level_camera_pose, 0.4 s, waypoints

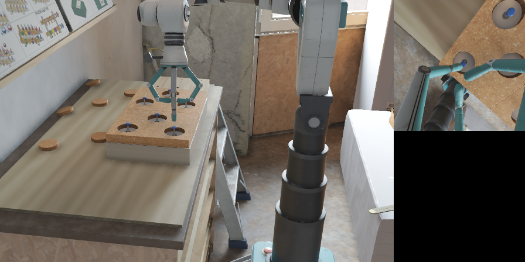R -58 556 1269, 0 96 -27, -1 27 96, 8, tips 0 1 199, 13 8 147, -14 7 147. Base. Camera 690, 1 43 90, 100 -1 0
R486639567500596473499527596008t500500500i500500500m500500500 B500500500

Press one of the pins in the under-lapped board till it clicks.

R486646568500596473499527596009m500500499
